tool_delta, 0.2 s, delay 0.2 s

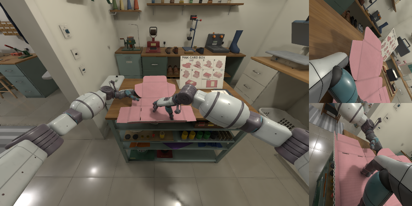R 58 520 502, 0 99 12, -83 -6 55, 119, tips 22 -13 152, 30 126 155, 6 128 154. L -109 486 646, 90 14 -42, -36 -35 -87, 87, tips 21 -5 153, 30 -113 155, 6 -112 154. Base. Head 0 40. Camera 1363, 0 64 77, 100 0 0

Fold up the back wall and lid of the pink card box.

R499502505522511500499t500501500i500501500m500501501 L499500499499498502499t500500500i501502500m500500500 B500500500
